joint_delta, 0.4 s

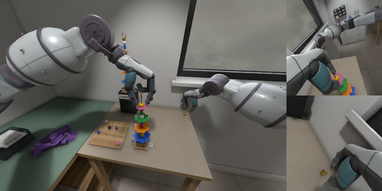R joints 110 50 -71 99 63 -65 17, 852 -208 861, 7 -12 -99, 86 50 1, 32, tips 21 32 153, 34 84 154, 9 84 154. L joints 123 52 -61 122 107 -76 7, 571 75 1067, -12 -5 -99, -38 93 0, 13, tips 21 -35 153, 23 -82 155, 9 -54 90. Torso joints 294. Base. Head 10 30. Camera 263 15 1269, 85 15 -50, 17 -99 0

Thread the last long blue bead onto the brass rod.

R500500500500500500500499t500500500i500500500m500500500 L511493509481512484495501t500501501i500500500m499500502 B500500500
